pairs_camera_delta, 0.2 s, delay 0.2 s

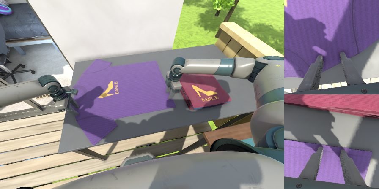R 190 -1 804, 0 57 82, 21 80 -56, 43. L -424 102 730, 0 57 82, 20 80 -56, 43. Base. Head -12 55. Camera 1473, 0 -57 -82

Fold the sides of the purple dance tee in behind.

R: position x=+0 y=+2 z=+2 rotation rx=-0.1 ry=-0.2 rz=+0.1 | L: position x=+0 y=+2 z=+3 | base forward=+0 left=+0 turn_left=+0.0 | head pan=-0.1 tilt=-0.1
